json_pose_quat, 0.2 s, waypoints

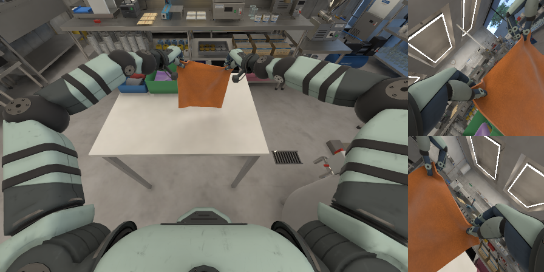R 716 -100 1082, 51 32 -80, 73 34 60, 0, tips 13 34 105, 18 43 106, 2 42 106, -11 38 103. L 716 94 1091, 50 -27 -82, -73 37 -57, 0, tips 18 -34 106, 13 -46 106, 3 -41 105, -11 -38 102. Base. Head 0 56. Camera 127 0 1409, 56 0 -83, 0 -100 0
{"right": {"position": [0.716, -0.100, 1.082], "rotation": [0.139, 0.502, 0.805, 0.283], "gripper": 0.000, "thumb": [0.013, 0.034, 0.105], "index": [0.018, 0.043, 0.106], "middle": [0.002, 0.042, 0.106], "ring": [-0.011, 0.038, 0.103]}, "left": {"position": [0.716, 0.094, 1.091], "rotation": [0.152, -0.498, 0.814, -0.258], "gripper": 0.000, "thumb": [0.018, -0.034, 0.106], "index": [0.013, -0.046, 0.106], "middle": [0.003, -0.041, 0.105], "ring": [-0.011, -0.038, 0.102]}, "base": [0.000, 0.000, 0.000], "head": [0.000, 0.976]}

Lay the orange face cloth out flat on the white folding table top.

{"right": {"position": [0.721, -0.101, 1.088], "rotation": [0.157, 0.487, 0.817, 0.267], "thumb": [0.015, 0.054, 0.097], "index": [0.016, 0.030, 0.100], "middle": [0.004, 0.035, 0.103]}, "left": {"position": [0.719, 0.095, 1.087], "rotation": [0.156, -0.485, 0.819, -0.265], "thumb": [0.015, -0.055, 0.097], "index": [0.016, -0.031, 0.101], "middle": [0.004, -0.036, 0.103]}}
